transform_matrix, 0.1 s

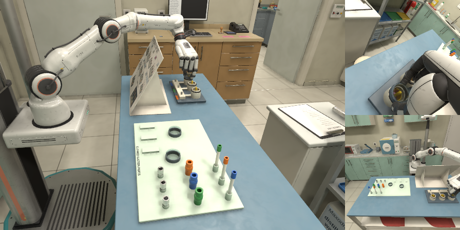R 742 257 71, -1 -1 -100, 34 -94 0, 27, tips 20 34 176, 21 100 178, 9 64 89, -15 61 80, -31 59 72. Base. Camera 440 -939 541, 15 84 -52, 99 -16 4
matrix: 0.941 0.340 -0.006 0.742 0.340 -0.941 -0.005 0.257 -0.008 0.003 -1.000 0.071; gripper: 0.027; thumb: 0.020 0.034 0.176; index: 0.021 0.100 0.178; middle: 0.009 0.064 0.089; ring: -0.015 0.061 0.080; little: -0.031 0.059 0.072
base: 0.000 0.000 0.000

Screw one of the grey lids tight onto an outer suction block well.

matrix: 0.940 0.340 -0.006 0.743 0.340 -0.940 -0.009 0.256 -0.009 0.006 -1.000 0.072; thumb: 0.020 0.033 0.176; index: 0.021 0.101 0.178; ring: -0.015 0.061 0.079; little: -0.030 0.059 0.072
